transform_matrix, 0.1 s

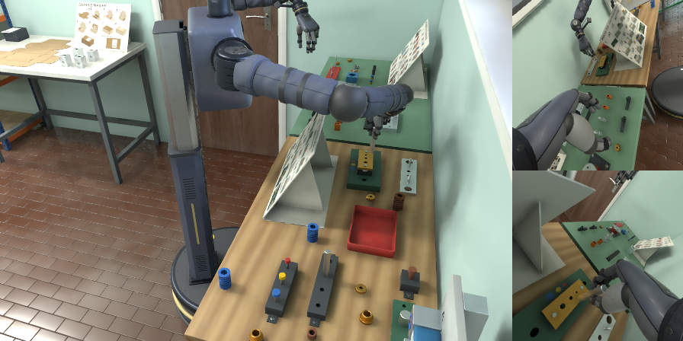R 540 -136 952, -1 4 -100, 4 100 4, 7, tips 14 36 124, 24 58 125, 6 58 125, -10 43 56, -22 41 51. L 418 400 1092, 0 0 -100, -33 94 0, 57, tips 15 -11 124, 24 -82 125, 6 -83 126, -10 -40 66, -21 -40 59. Base. Camera -6 -1329 1672, 9 82 -56, 99 -13 -4
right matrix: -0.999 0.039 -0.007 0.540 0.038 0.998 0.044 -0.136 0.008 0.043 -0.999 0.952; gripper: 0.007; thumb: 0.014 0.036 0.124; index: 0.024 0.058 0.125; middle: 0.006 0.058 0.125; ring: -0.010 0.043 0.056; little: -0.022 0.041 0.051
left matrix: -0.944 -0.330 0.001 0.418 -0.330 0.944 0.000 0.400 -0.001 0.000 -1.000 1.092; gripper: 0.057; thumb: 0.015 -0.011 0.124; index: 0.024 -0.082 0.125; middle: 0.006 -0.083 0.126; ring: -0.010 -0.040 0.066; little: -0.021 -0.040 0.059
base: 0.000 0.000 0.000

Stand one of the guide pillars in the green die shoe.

right matrix: -0.997 -0.083 -0.006 0.546 -0.083 0.996 0.046 -0.089 0.002 0.046 -0.999 0.948; gripper: 0.000; thumb: 0.015 0.052 0.119; index: 0.022 0.050 0.122; middle: 0.006 0.050 0.121; little: -0.021 0.041 0.052
left matrix: -0.944 -0.330 0.002 0.418 -0.330 0.944 -0.001 0.400 -0.001 -0.002 -1.000 1.093; gripper: 0.056; ring: -0.010 -0.040 0.065
